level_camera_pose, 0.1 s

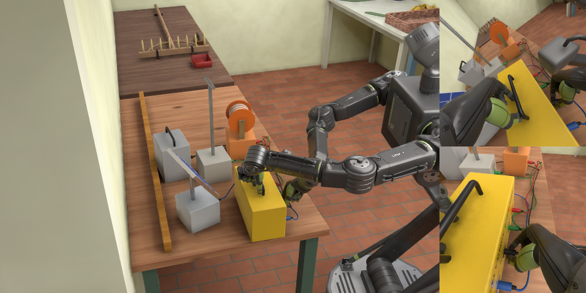R 190 1016 1213, -48 83 -29, -2 32 95, 2, tips 13 35 124, 16 60 125, 7 45 63, -10 43 56, -22 42 51. L 96 916 1199, 9 100 3, 23 1 -97, 16, tips 19 -24 125, 15 -68 126, 7 -43 74, -10 -41 66, -21 -39 59. Base. Camera 1891, -2 53 85, 100 3 0
R548754553452583471498532595002t500500500i500500500m500500500r500500500l500500500 L524729550509600503523501403016t500500500i500500500m500500500r500500500l500500500 B500500500

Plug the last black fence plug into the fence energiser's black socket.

R548754553452583471499532595008t501495500i500506500m500500501r500499500 L524728550509600503523501403019t500502500r500500499
